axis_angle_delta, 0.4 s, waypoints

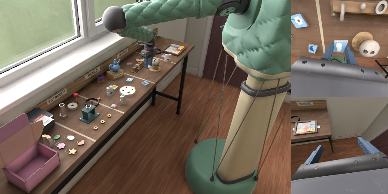R 658 -283 234, 74 34 -59, 56 -79 25, 110. L 458 458 77, 1 -1 -100, 47 -88 1, 36. Base. Camera -1008 1115 927, 75 -33 -57, -38 -93 4

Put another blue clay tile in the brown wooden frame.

right position: 0.0 0.0 0.0; rotation: 0.73 -0.68 0.08 0.1
left position: 8.3 -7.4 5.5; rotation: -0.02 -0.03 -1.00 22.7; gripper: 3.1
base: 0.0 0.0 0.0
